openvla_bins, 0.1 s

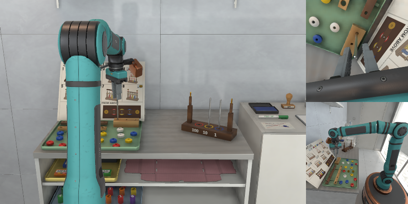R -162 -27 1530, 0 95 31, -60 -25 76, 23. Camera 599, 0 -95 -31

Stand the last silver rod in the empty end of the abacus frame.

128 128 128 128 128 128 53
